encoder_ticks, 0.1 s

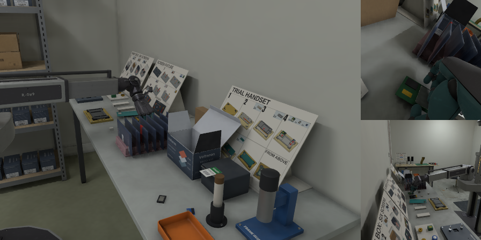R joints -32 86 223 -40 -87 110, 728 283 812, 19 4 -98, 32 -95 2, 23, tips 16 19 106, 16 78 105, 7 37 87, -8 31 78, -18 32 70. Torso joints 558. Base. Camera 645 -1088 1345, 16 92 -35, 99 -16 2
1681,3022,223,1597,1061,3301,23,16,19,106,16,78,105,7,37,87,-8,31,78,-18,32,70,558,0,0,2048

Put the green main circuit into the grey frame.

1681,3022,223,1597,1061,3300,16,17,25,104,17,71,105,6,36,87,-8,31,78,-17,32,70,558,0,0,2048
